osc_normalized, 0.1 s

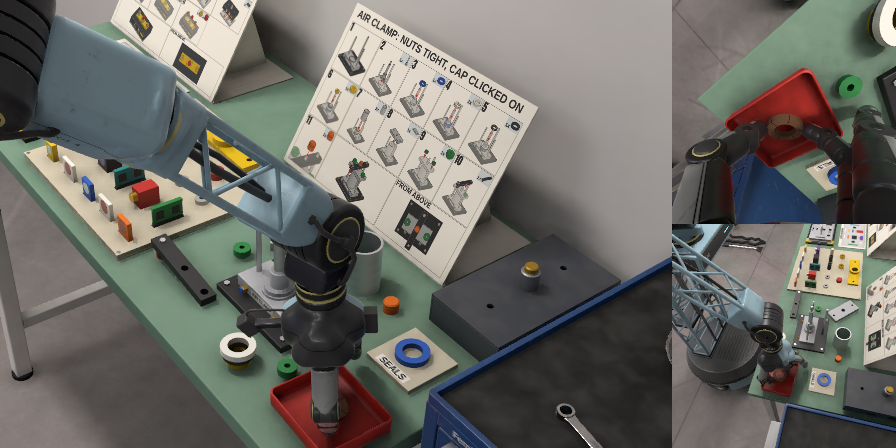R 554 -410 34, 7 -5 -100, 62 79 0, 43, tips 0 -33 175, 30 102 174, 0 34 177, -30 95 176. Base. Camera -7 -1116 981, 50 63 -60, 80 -60 4

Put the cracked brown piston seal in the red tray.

[-0.003, 0.000, -0.011, 0.000, 0.000, 0.000, 0.62, 0.000, 0.000, 0.000, 0.000, 0.000, 0.000, 0.000, 0.000, 0.000, 0.000, 0.000, 0.000, 0.000, 0.000, 0.000]
